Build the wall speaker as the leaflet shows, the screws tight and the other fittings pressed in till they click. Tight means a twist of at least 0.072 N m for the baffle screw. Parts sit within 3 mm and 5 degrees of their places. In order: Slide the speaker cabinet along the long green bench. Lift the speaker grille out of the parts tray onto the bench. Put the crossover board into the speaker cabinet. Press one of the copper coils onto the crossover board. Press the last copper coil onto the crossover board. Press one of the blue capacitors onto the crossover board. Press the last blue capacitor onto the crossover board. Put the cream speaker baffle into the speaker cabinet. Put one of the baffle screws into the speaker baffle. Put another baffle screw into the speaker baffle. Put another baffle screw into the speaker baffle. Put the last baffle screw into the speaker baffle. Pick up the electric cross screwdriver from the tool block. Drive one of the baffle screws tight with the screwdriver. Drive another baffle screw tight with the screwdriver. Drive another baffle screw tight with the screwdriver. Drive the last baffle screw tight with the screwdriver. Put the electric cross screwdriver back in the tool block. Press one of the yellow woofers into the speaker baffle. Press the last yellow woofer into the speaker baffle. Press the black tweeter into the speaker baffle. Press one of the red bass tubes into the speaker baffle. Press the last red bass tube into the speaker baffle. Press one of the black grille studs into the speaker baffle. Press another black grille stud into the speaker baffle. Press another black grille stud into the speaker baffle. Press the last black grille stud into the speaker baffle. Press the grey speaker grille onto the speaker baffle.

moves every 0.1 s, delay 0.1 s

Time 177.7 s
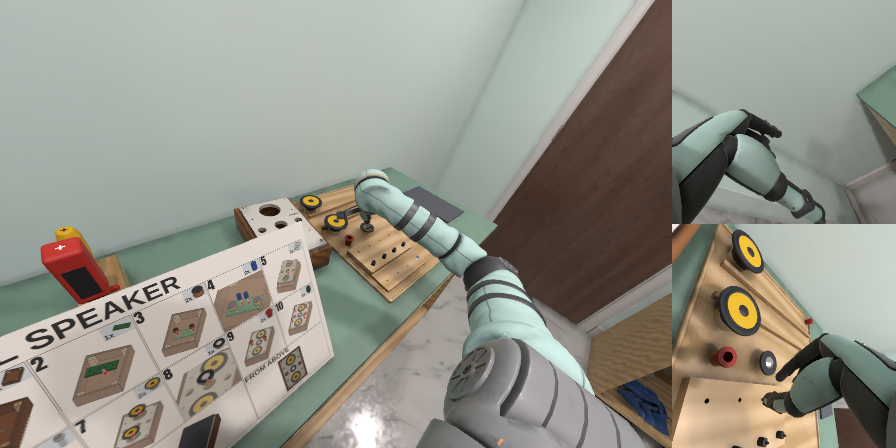C539 R545607384533594500502499600009t512524605i513554606m505537562e593580319 L356554217489599508581514442061t513511603i513411604m505463563e417516135 E457529

R550507495499519499500
R550508495499519499500
R550509495499519499500e514502486
R549510495500519499500
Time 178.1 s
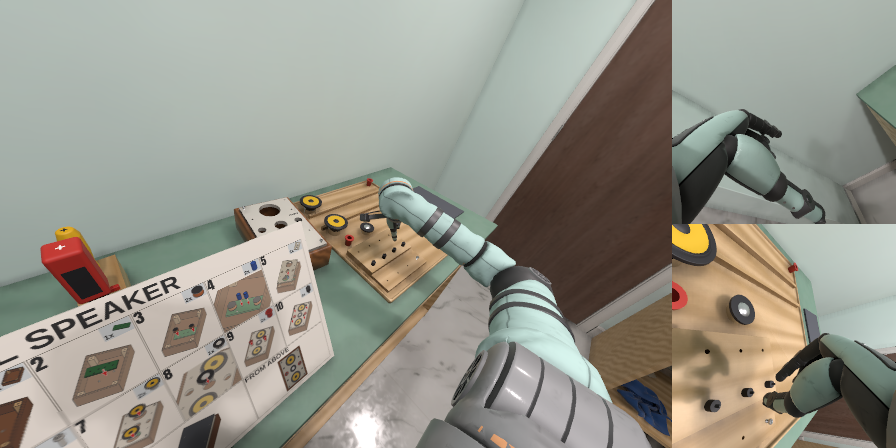C539 R564610382532594491527500596009t512524605i513554606m505537562e599579314 L356554217489599508581514442061t513511603i513411604m505463563e417516135 E457529

R547513495500518499500
R536517495499514499500
R523518496499509499500
R512511498500505499500
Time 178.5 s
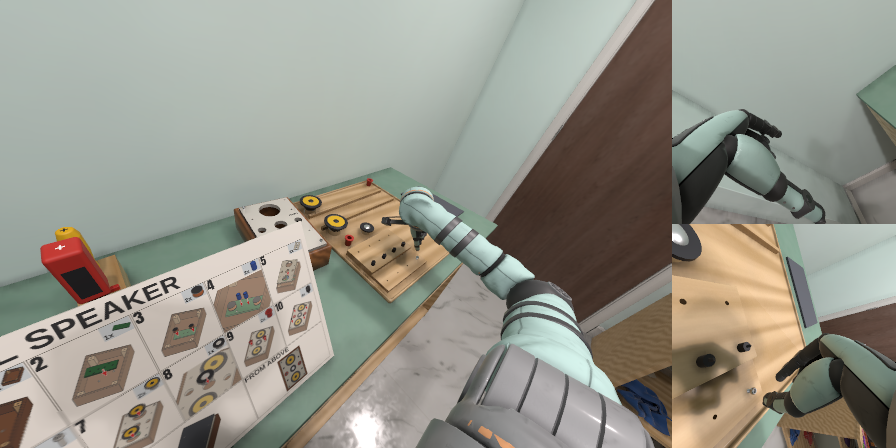C539 R582616380530594483550500587009t512524605i513554606m505537562e604581308 L356554217489599508581514442061t513511603i513411604m505463563e416516135 E457529

R504503499
hold
hold
R499506499
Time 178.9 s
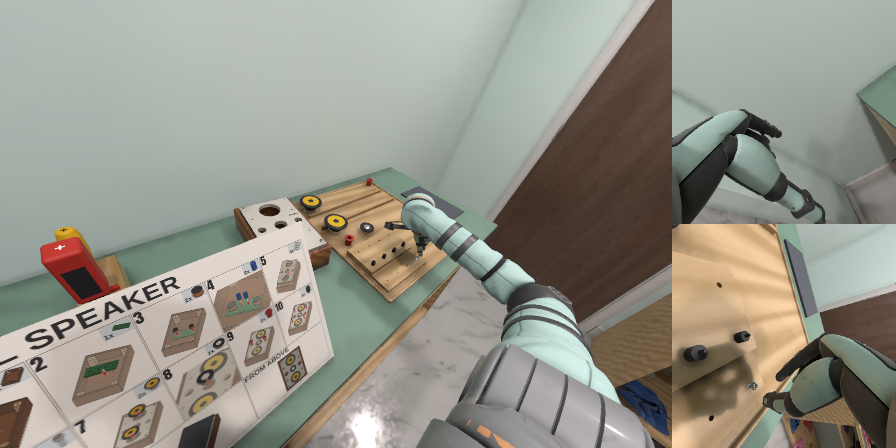C539 R586619380529594481554500584009t512524605i513554606m505537562e604582307 L356554217489599508581514442061t513511603i513411604m505463563e416516135 E457529

R499513499500499501500
R499514500
R500512499
R500506499
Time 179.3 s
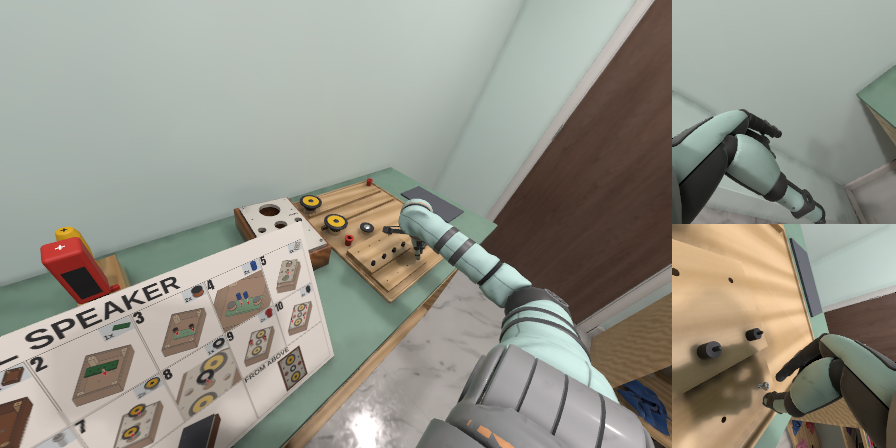C539 R585624380529594481553500585009t512524605i513554606m505537562e604584307 L356554217489599508581514442061t513511603i513411604m505463563e416516135 E457529

hold
hold
Rt500504500i500496500
Rt500507500i500494500
Ri500494500
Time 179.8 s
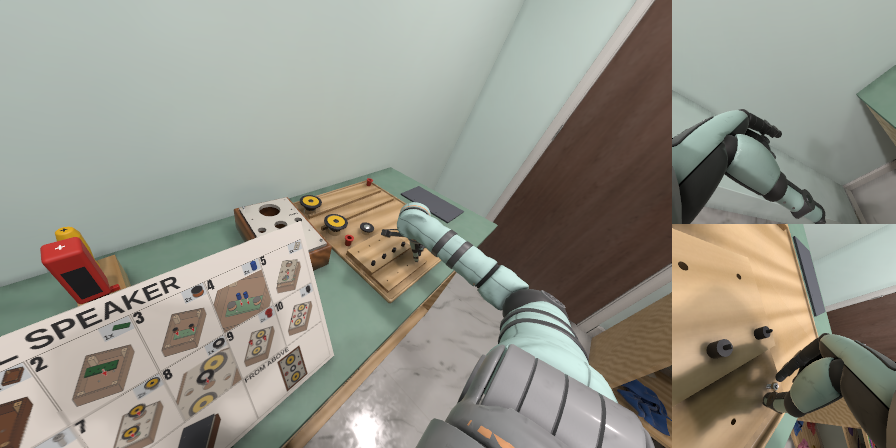C539 R585626380529594482553500585008t512525605i513554606m505537562e604584307 L356554217489599508581514442061t513511603i513411604m505463563e416516135 E457529

Rt500506500i501494500
Rt500506500i501494500
Rt501503499i501496499
Ri501497498m500500499
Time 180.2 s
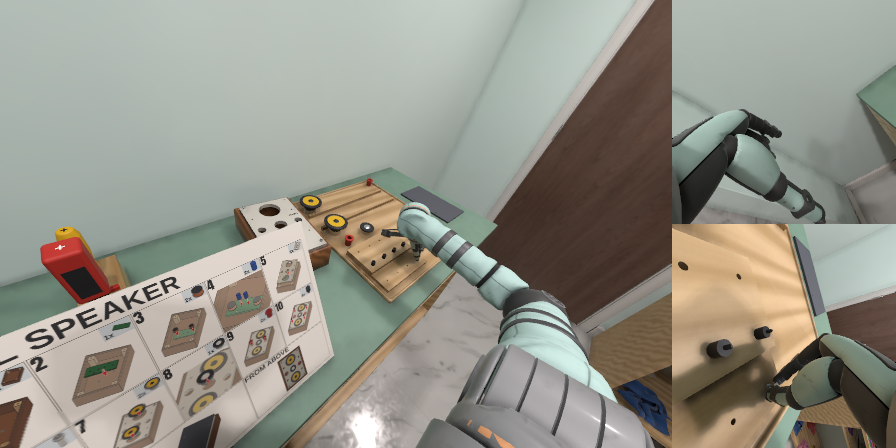C539 R585626380529594482553500585000t512530606i513549607m505537562e604584307 L356554217489599508581514442061t513511603i513411604m505463563e416516135 E457529

hold
Ri500498498m500500498
hold
hold
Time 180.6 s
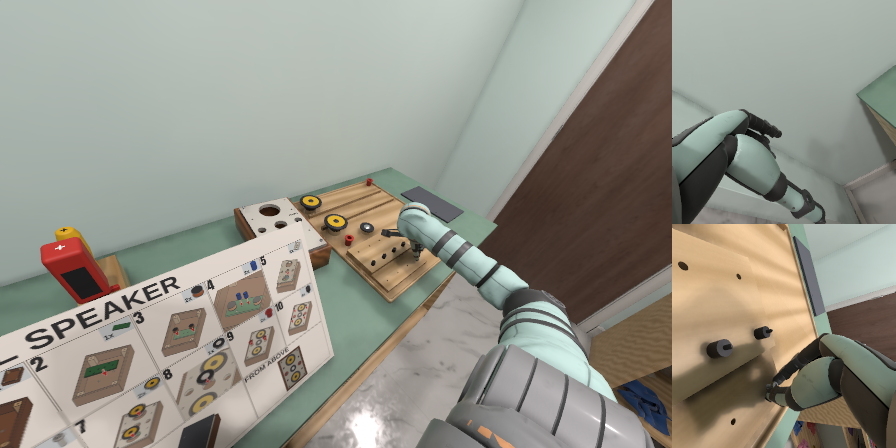C539 R585626380529594481553500585000t513530605i514548605m505537560e604584307 L356554217489599508581514442061t513511603i513411604m505463563e416516135 E457529

hold
R501497499
R500496499
R500495499
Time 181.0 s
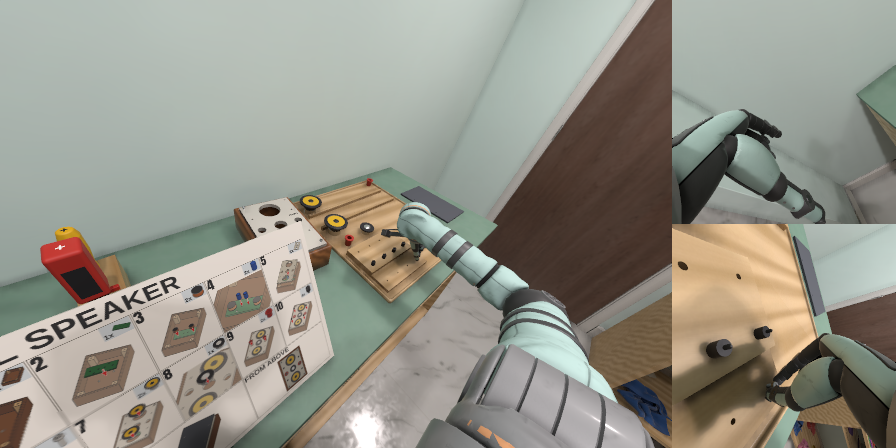C539 R585626380529594481553500585000t513530605i513548605m505537560e604584307 L356554217489599508581514442061t513511603i513411604m505463563e416516135 E457529

R500492499
R500490499
R501488499
R501487499
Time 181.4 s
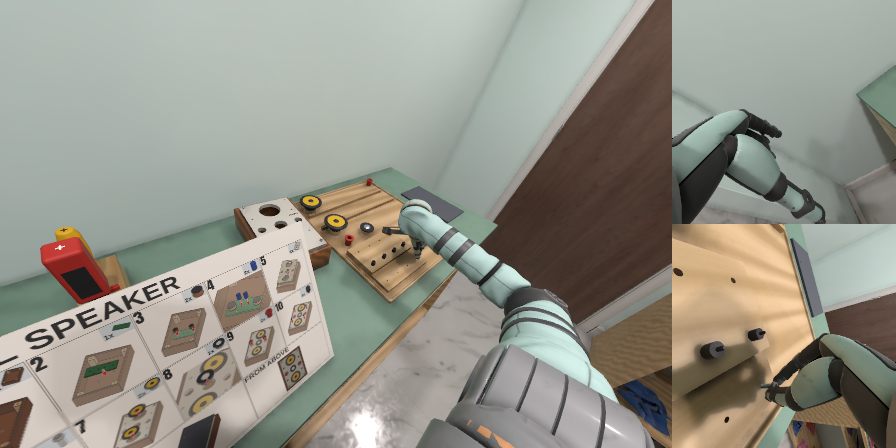C539 R585623380529594482553500585000t513530605i513548605m505537560e604583307 L356554217489599508581514442061t513511603i513411604m505463563e416516135 E457529

R500491499
hold
hold
hold
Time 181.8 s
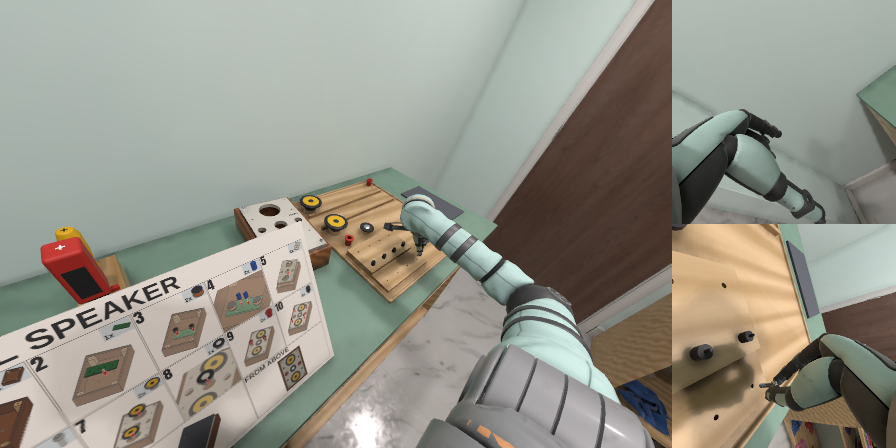C539 R585620380529594482553500585000t513530605i513548605m505537560e604582307 L356554217489599508581514442061t513511603i513411604m505463563e416516135 E457529

R501491499
R501483499
R500481499
R500483499
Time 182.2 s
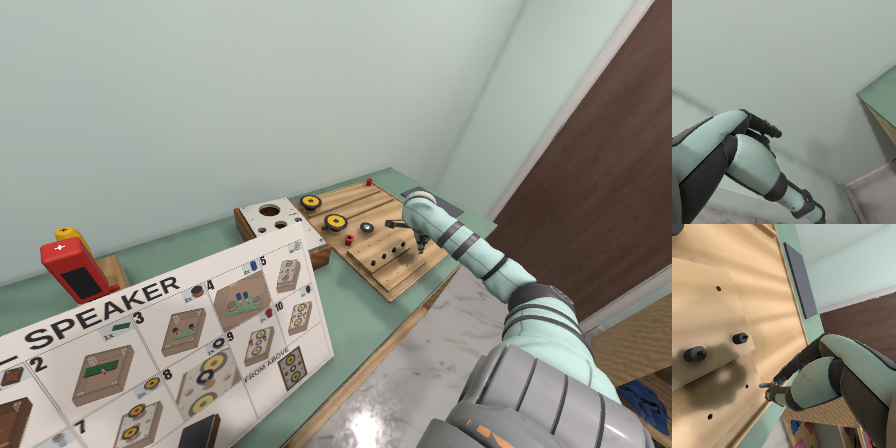C539 R585617380529594482553500585000t513530605i513548605m505537560e605581308 L356554217489599508581514442061t513511603i513411604m505463563e416516135 E457529

R501489499
hold
hold
hold
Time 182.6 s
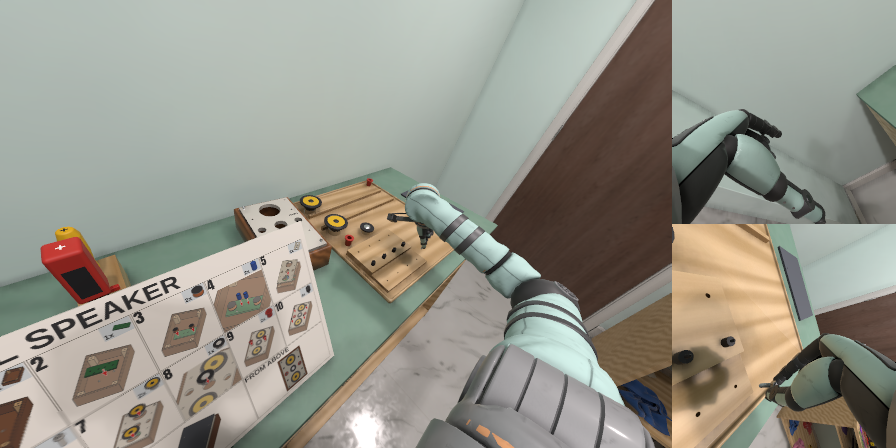C539 R585612380529594482553500585000t513530605i513548605m505537560e605579308 L356554217489599508581514442061t513511603i513411604m505463563e416516135 E457529

B500498500
B500491500
B500480500
B500469500
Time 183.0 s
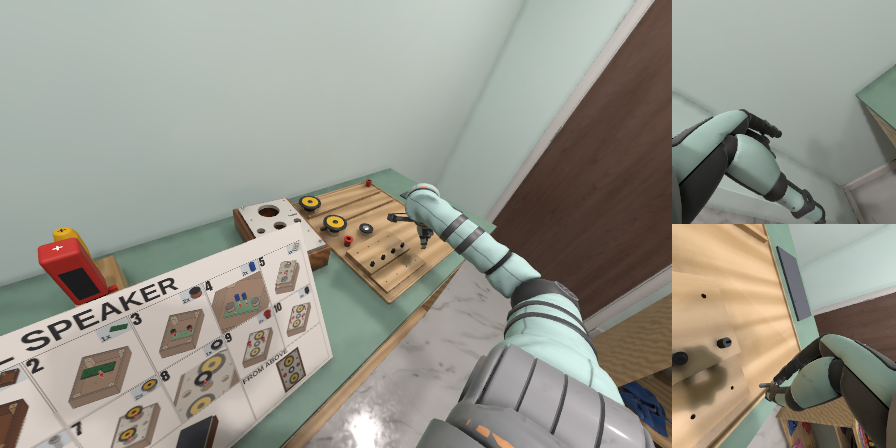C538 R586611380529594482553500585000t513530605i513548605m505537560e607579310 L356555217489599508581513443061t513511603i513411604m505463563e418516136 E457529

B500460499
B499453499
B499446499
B500441499
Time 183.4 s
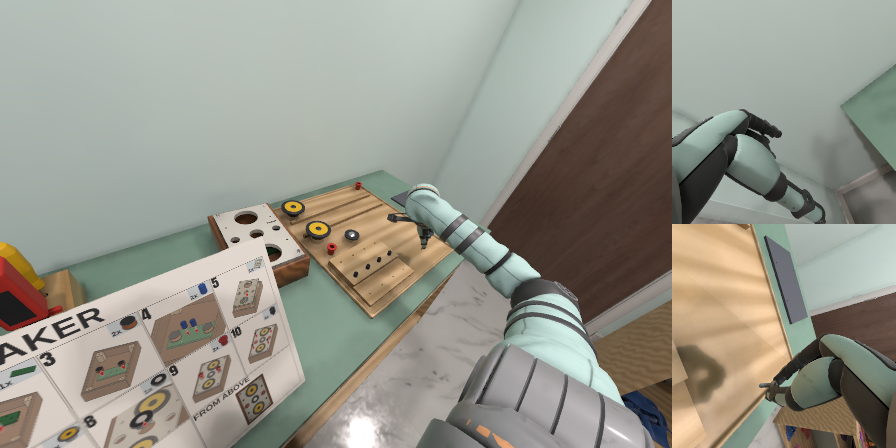C539 R585612380529594481553500585000t513530605i513548605m505537560e603579306 L356554217489599508581514442061t513511603i513411604m505463563e414516133 E457529

B500437499
B499435499
B499434499
B499436500
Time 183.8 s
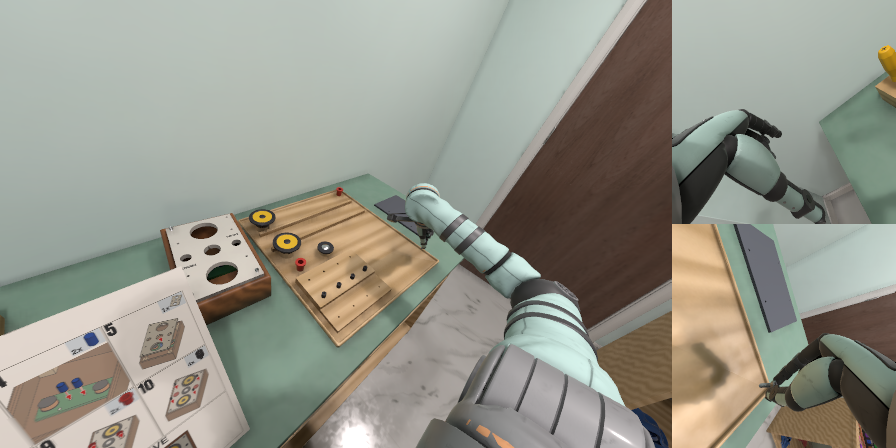C539 R585612380529594481553500585000t513530605i513548605m505537560e602579306 L356554217489599508581514442061t513511603i513411604m505463563e414516132 E457529

B500439500
B500444499
R498497499501500500500 B499451499
R498497498 B499458499
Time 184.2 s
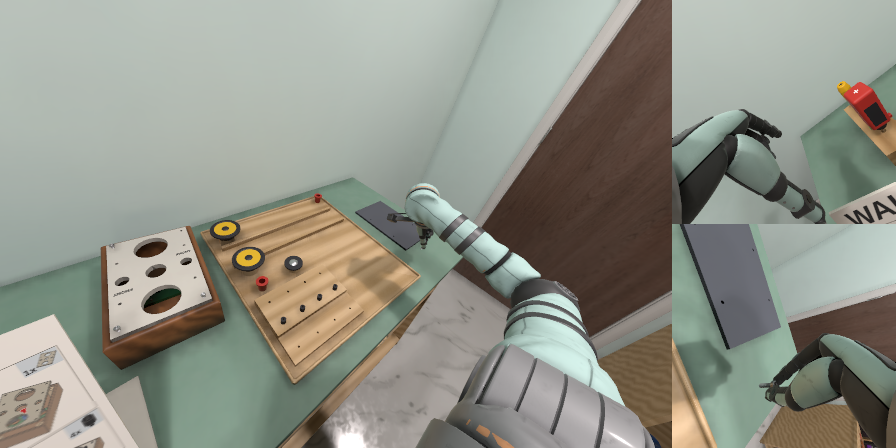C539 R585613380529594481553501585000t513530605i513548605m505537560e602579306 L356554217489599508581514442061t513511603i513411604m505463563e414516132 E457529

B500466499
B500476500
B500487500
hold
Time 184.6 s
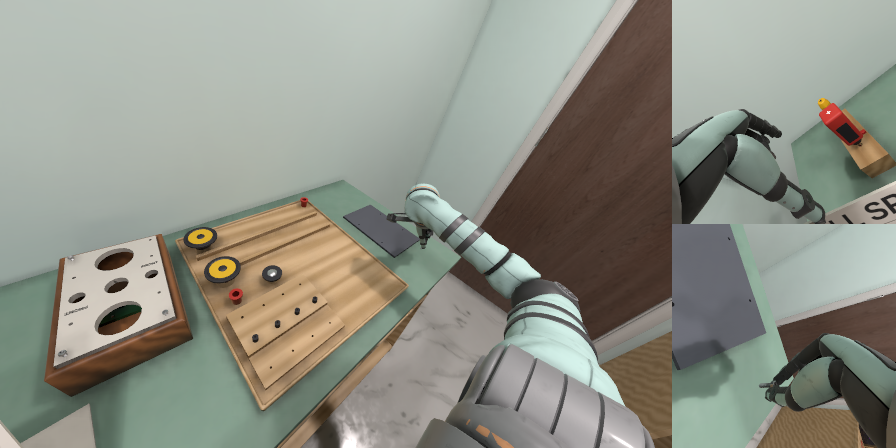C539 R584613379528594482553500585000t513530605i513548605m505537560e603579307 L355554216489599508581514442061t513511603i513411604m505463563e415516133 E457529

hold
hold
hold
hold
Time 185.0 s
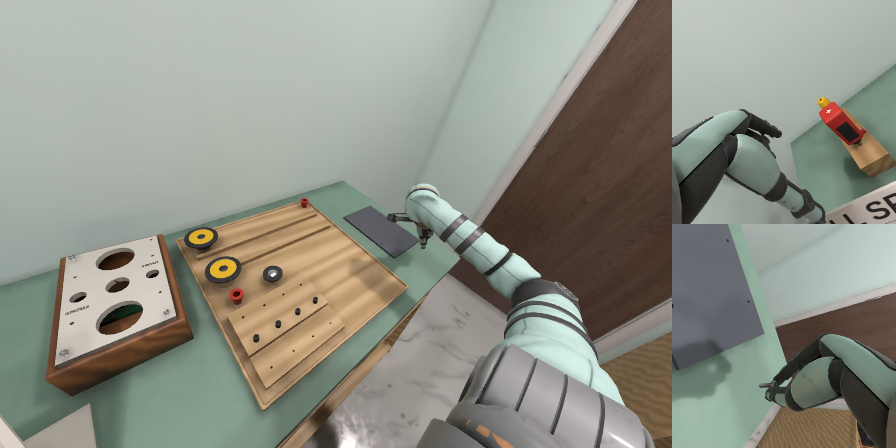C538 R585612380529594482553500585000t513530605i513548605m505537560e606579309 L356555217489599508581514443061t513511603i513411604m505463563e417516135 E457529

hold
Rt499503499
hold
hold
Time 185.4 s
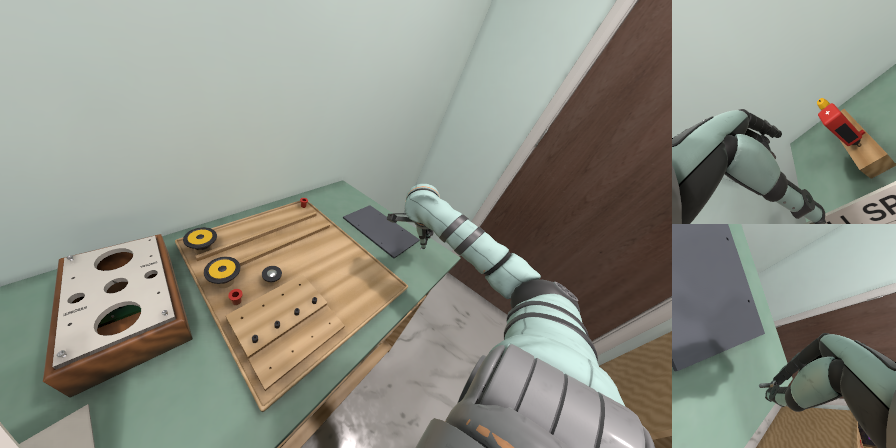C539 R585612380529594482553500585000t512530605i513548605m505537560e605579308 L356554217489599508581514442061t513511603i513411604m505463563e416516135 E457529

hold
R493490498500498500500
R483483496500495500500
R469483494500491500500
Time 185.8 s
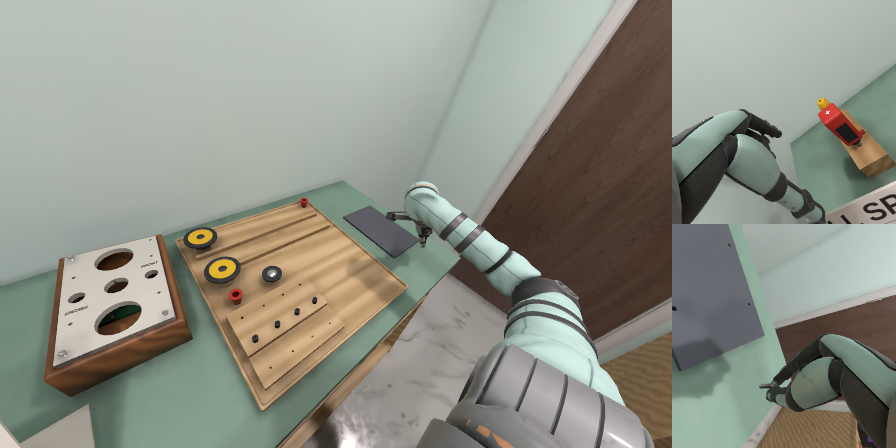C539 R582610379529594483551500586000t512530605i513548605m505537560e605578309 L356554217489599508581514442061t513511603i513411604m505463563e416516135 E457529

R457487492500487500500
R451491491500485500500
R449494490500485501500e485497516
R449495490500485501500e483500516
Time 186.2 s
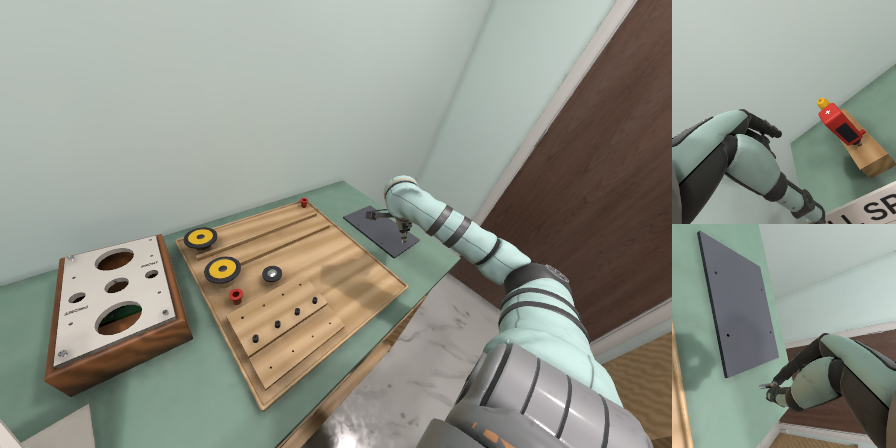C539 R563605376533594489533499594000t512530605i513548605m505537560e602574313 L356554217489599508581514442061t513511603i513411604m505463563e416516135 E457529

R449495490500485501500e478501518
R449494490500485501500e476503518
R448495490499484501500e473507518
R448495491499484501500t501503499e471510517
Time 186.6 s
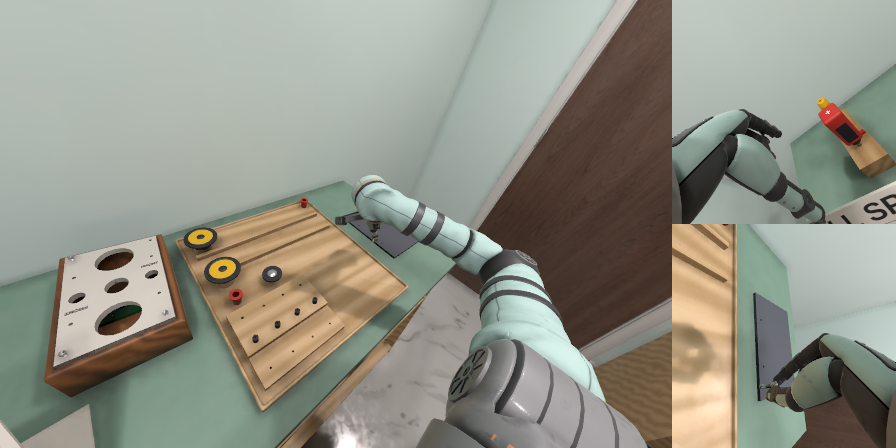C539 R541604372534594497511499599000t512530605i513548605m505537560e593575321 L356554217489599508581514442061t513511603i513411604m505463563e416516135 E457529

R448495491500485501500e467512516
R448495490500485501500e464513515
R448495490500484501500e462514513
R448495490500484501500e461515511
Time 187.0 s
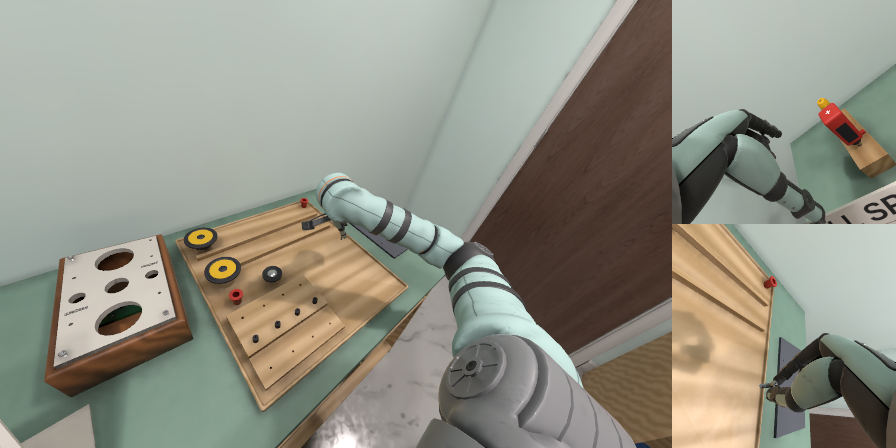C539 R518602368534594504487500599000t512531604i513548605m505537560e579579328 L356554217489599508581514442061t513511603i513411604m505463563e417516135 E457529

R449495490500484501500e459514508
R449495490500484501500e458513506
R449495490500485501500e458511504
R449496491500485501500
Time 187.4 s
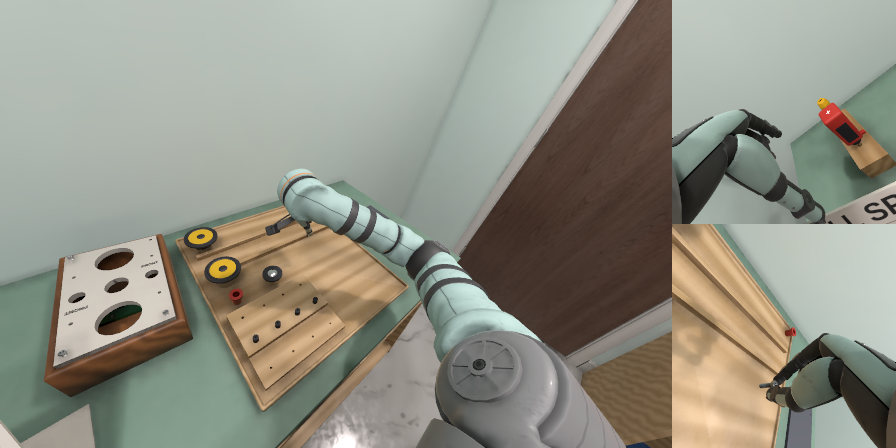C539 R495601365532594512464500593000t512531604i513548605m505537560e562584332 L356554216489599508581514442061t513511603i513411604m505463563e417516135 E457529

R449495491500484501500
R450495490500484501500
R450495490500485501500
R450495490500485501500
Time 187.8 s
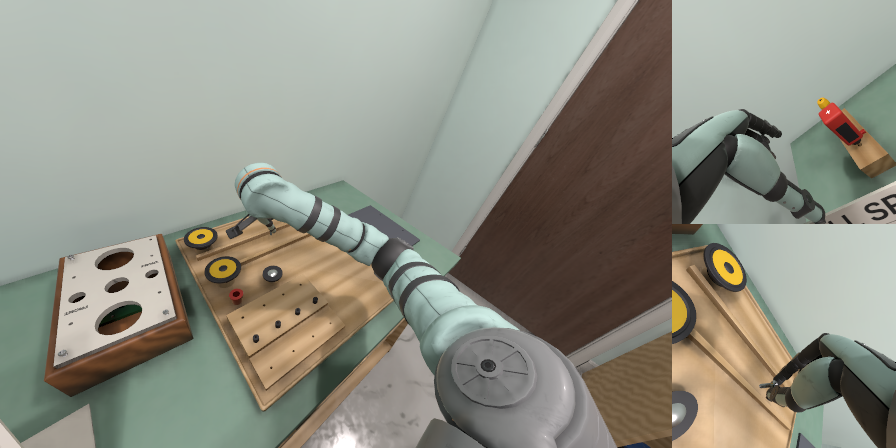C539 R472599361528594519443500582000t512531604i513548605m505537560e544586332 L356554216489599508581514442061t513511603i513411604m505463563e417516135 E457529

R450495491500484501500
R450495491500484501500
R450495491500484501500
R450495491501484501500
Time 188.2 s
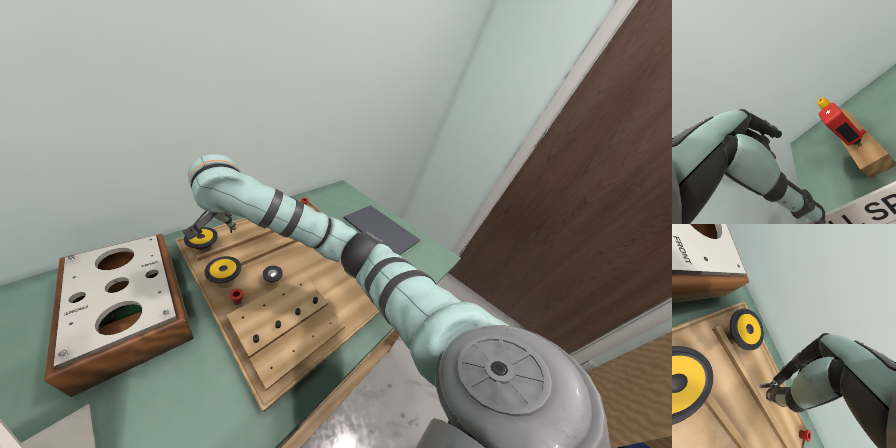C539 R449598357523594525426501567000t512531604i513548605m505537560e528583331 L356554216489599508581514442061t513511603i513411604m505463563e417516135 E457529

R450495491501485501500
R450495491500485501500
R450496491500484501500
R452498492500484501500
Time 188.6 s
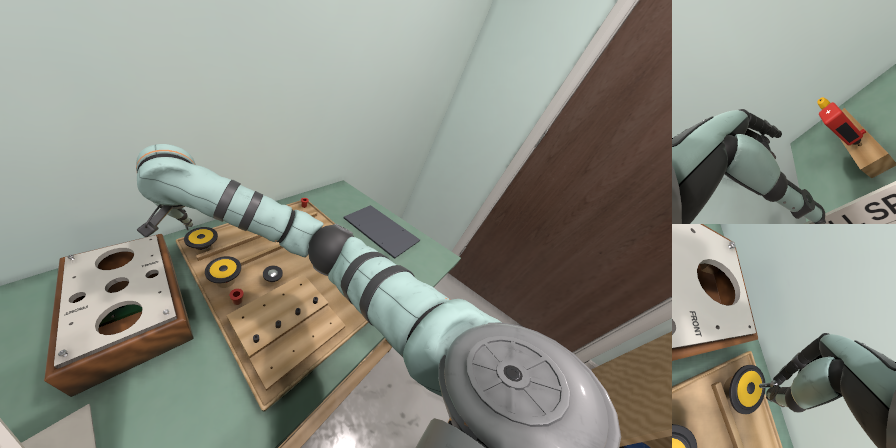C539 R426596353517594529412501548000t512531604i513548605m505537560e512578326 L356554216489599508581514442061t513511603i513411604m505463563e417516135 E457529

R455501492500485502500
R466507494500489502500
R479512496501493501500
R491508499
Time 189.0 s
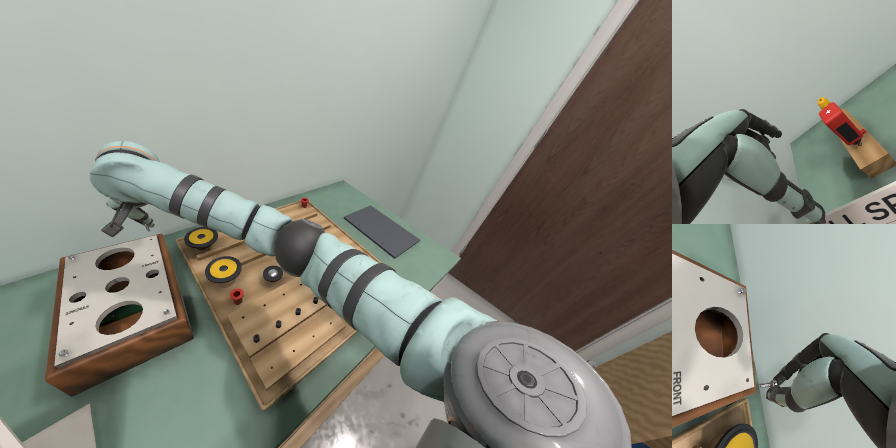C539 R409599350511594532405501531000t512531604i513548605m505537560e498571319 L356554216489599508581514442061t513511603i513411604m505463563e418516135 E457529

R499502500500499501500
hold
hold
hold
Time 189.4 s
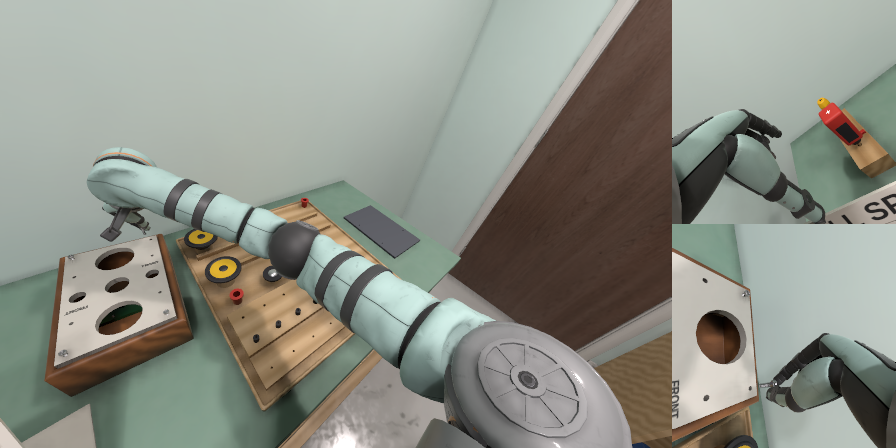C539 R407600350510594533404500529000t512531604i513548605m505537560e496571317 L356554216489599508581514442061t513511603i513411604m505463563e418516135 E457529

hold
hold
R502498500
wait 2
R502502501502500501500
R502506503503500502500
R503508504504500503500
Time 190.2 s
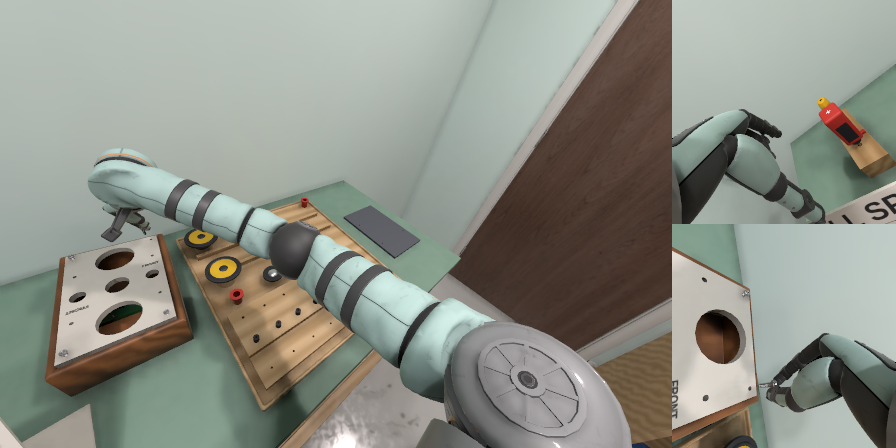C539 R407601350509594534404499529000t512531604i513548605m505537560e497572317 L356554216489599508581514442061t513511603i513411604m505463563e418516135 E457529

R503508503504500503500
R502504501
hold
hold
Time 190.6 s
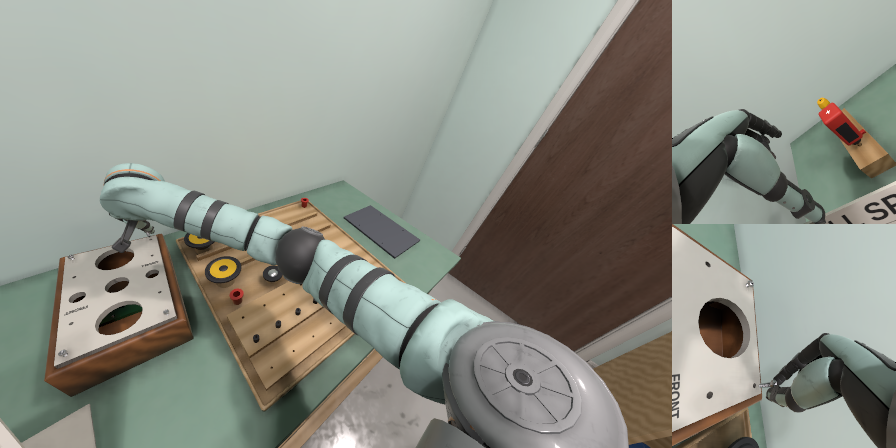C539 R407605352506592538404495529000t512531604i513548605m505537560e499575318 L356554216489599508581514442061t513511603i513411604m505463563e418516135 E457529

hold
R502500500501501500500
R502502500
R502502500
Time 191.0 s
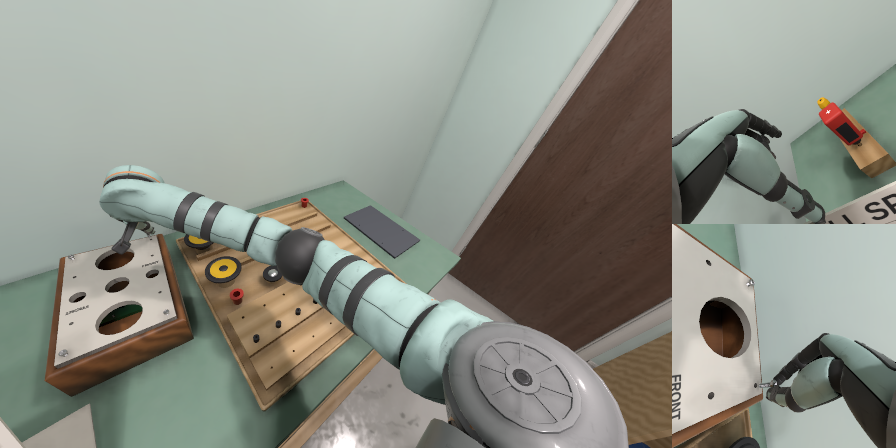C539 R407605352507592539405495529000t512531604i513548605m505537560e499575318 L356554216489599508581514442061t513511603i513411604m505463563e418516135 E457529

R501502500
R501501499
R502500499
R502500500
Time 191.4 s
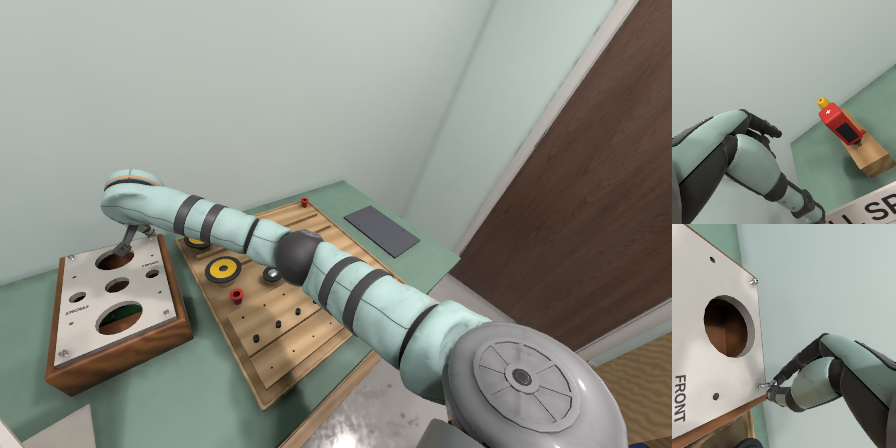C539 R407607352507592539405495529000t512531604i513548605m505537560e499576318 L356554216489599508581514442061t513511603i513411604m505463563e418516135 E457529

R502499500
hold
Rt500501500
hold
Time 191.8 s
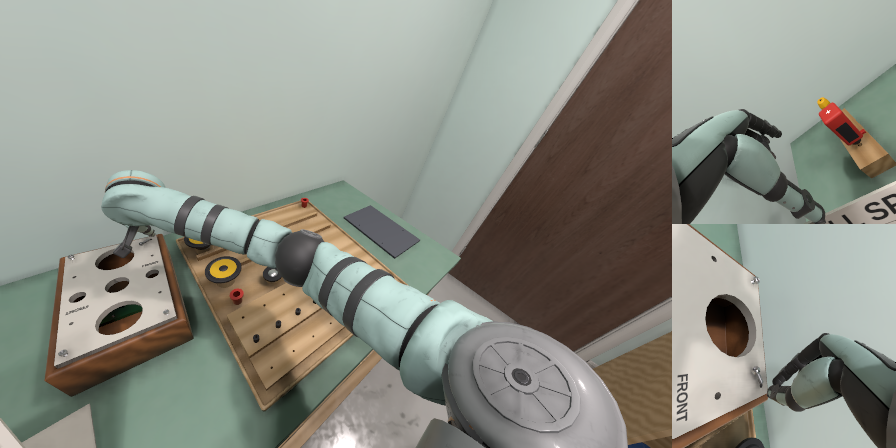C539 R407607352507592539405495530000t513533604i514546605m505537560e499576318 L356554216489599508581514442061t513511603i513411604m505463563e418516135 E457529

Rt500503501i500497501m500500503
hold
Rt500503500i500496500
Rt500504499i501495499m500500499
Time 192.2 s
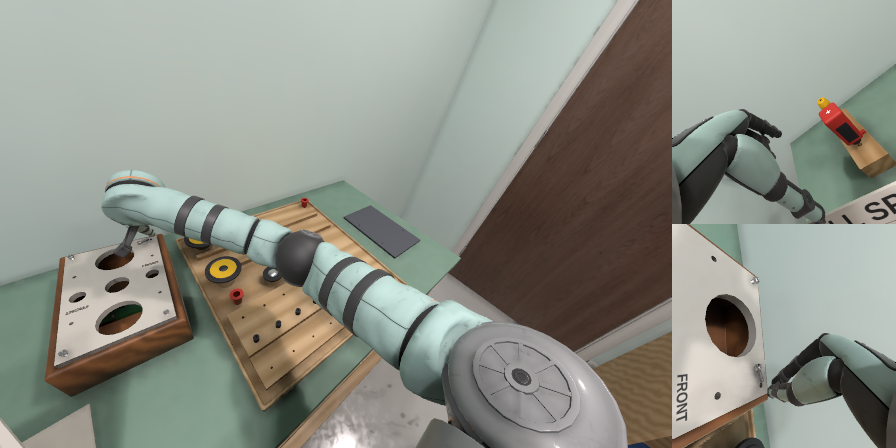C539 R407607352507592539405495530000t513534605i514545606m505537562e499576318 L356554216489599508581514442061t513511603i513411604m505463563e418516135 E457529

hold
hold
hold
R502499500
R502500500
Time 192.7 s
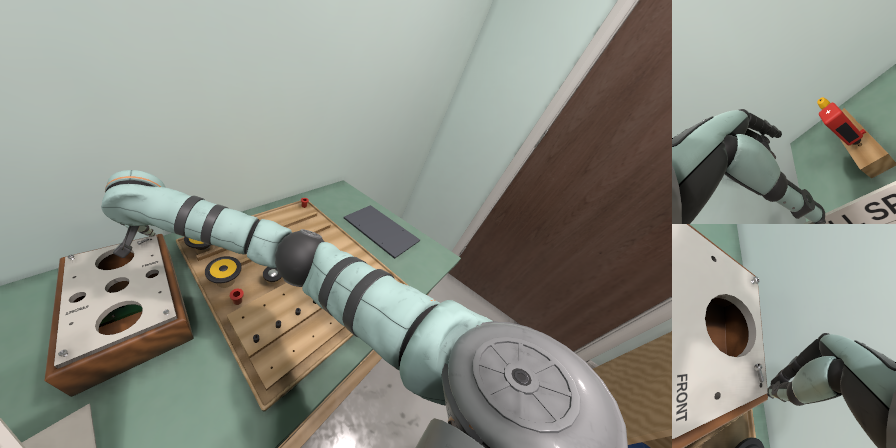C539 R407607352507592539405495529000t512534605i514543606m505537561e499576318 L356554216489599508581514442061t513511603i513411604m505463563e418516135 E457529

hold
Rt500503499i500498499
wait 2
Rt500503499i501500500
R502499499i500501500
R502500499m500500501
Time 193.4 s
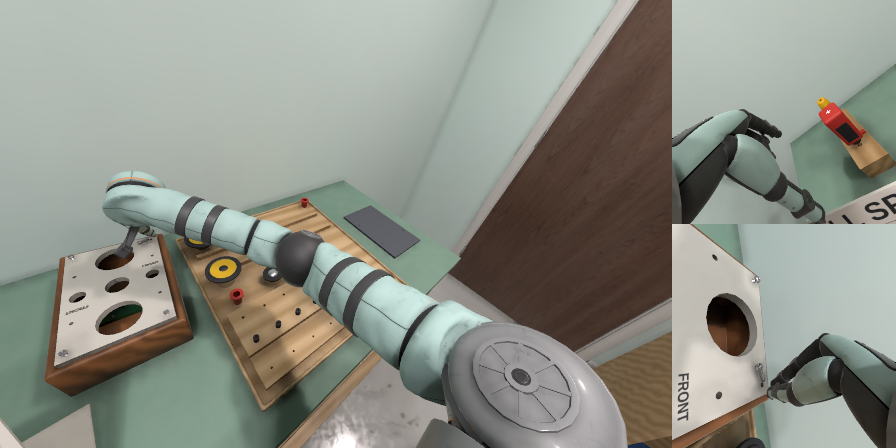C539 R407607352507592539405495530000t512533605i514542605m505537561e499576318 L356554216489599508581514442061t513511603i513411604m505463563e418516135 E457529

R502500500
R501501500
hold
R502500499
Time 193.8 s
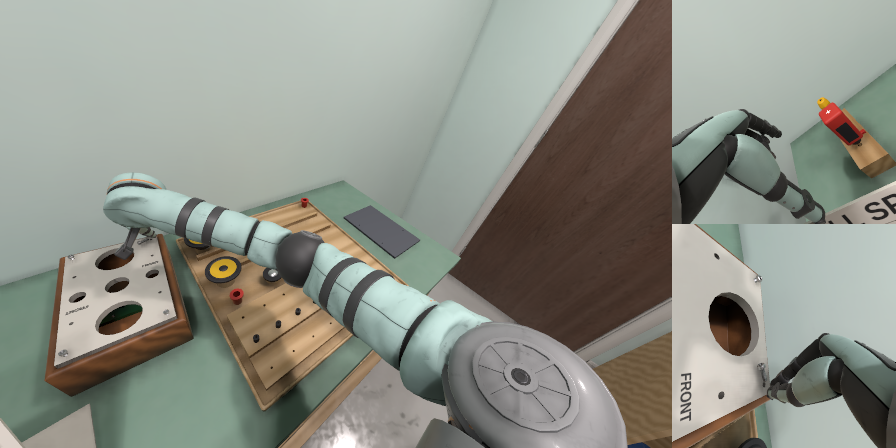C539 R407608352507592539405495530000t512533605i514542605m505537562e499577317 L356554216489599508581514442061t513511603i513411604m505463563e418516135 E457529

hold
Rt500503499
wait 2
Rt500502499i500502500
Rt500498499i499506501
Rt500492500i499511501
